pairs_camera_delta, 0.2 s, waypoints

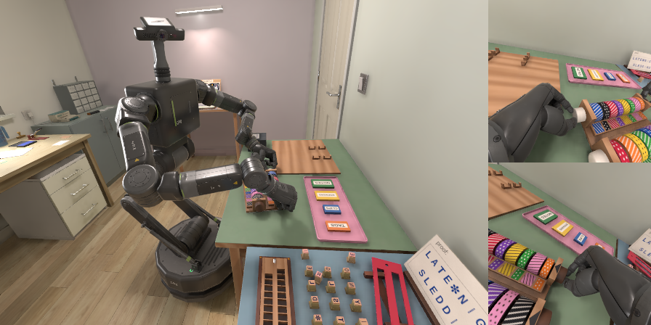R 137 155 780, 5 74 67, 100 -8 2, 0, tips 14 38 124, 16 57 125, 6 43 73, -10 41 65, -21 39 58. L 121 31 1024, 9 93 -37, -100 9 -4, 2, tips 13 -34 124, 16 -59 125, 6 -44 74, -10 -40 66, -22 -39 60. Base. Camera 547, -6 -88 -46

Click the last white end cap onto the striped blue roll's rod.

R: position x=-2 y=-5 z=+10 rotation rx=+0.4 ry=-0.4 rz=-0.1 thumb thumb_x=+1 thumb_y=-2 thumb_z=+1 index index_x=+0 index_y=+0 index_z=+0 middle middle_x=+0 middle_y=+0 middle_z=+0 ring ring_x=+0 ring_y=+0 ring_z=+0 little little_x=+1 little_y=+0 little_z=-1 | L: position x=+1 y=+5 z=-9 rotation rx=-0.2 ry=+0.2 rz=+0.1 grip=-1 thumb thumb_x=+2 thumb_y=-1 thumb_z=+0 index index_x=-1 index_y=-1 index_z=+1 middle middle_x=+0 middle_y=+0 middle_z=+0 ring ring_x=+0 ring_y=+0 ring_z=+0 little little_x=+0 little_y=+0 little_z=-1 | base forward=+0 left=+0 turn_left=+0.0
